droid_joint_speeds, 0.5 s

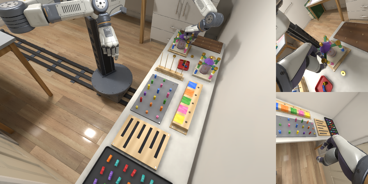R joints 97 54 -91 130 -121 91 -89, 485 -193 1010, 0 0 -100, 97 -26 0, 17, tips 15 24 125, 15 69 126, 6 43 74, -10 40 66, -22 39 60. L joints 94 36 -111 57 116 -111 -158, 551 339 918, 0 0 -100, 100 4 0, 8, tips 16 -30 124, 15 -61 126, 7 -45 63, -10 -43 56, -22 -41 51. Torso joints 675. Base. Camera 1014 -471 1517, -44 38 -81, 61 79 4

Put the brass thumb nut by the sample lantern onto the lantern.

[0.00, 0.00, -0.01, 0.00, -0.01, 0.00, 0.01, 0.82, 0.000, 0.000, 0.000, 0.000, 0.000, 0.000, 0.000, 0.000, 0.000, 0.000, 0.000, 0.000, 0.000, 0.000, 0.000, -0.06, 0.29, 0.15, 0.03, 0.47, 0.40, 1.14, 0.85, 0.001, 0.017, 0.003, -0.001, -0.021, 0.003, 0.000, 0.000, 0.002, 0.000, 0.000, 0.002, 0.000, 0.000, 0.000, 0.003, 0.000, 0.000, 0.000]
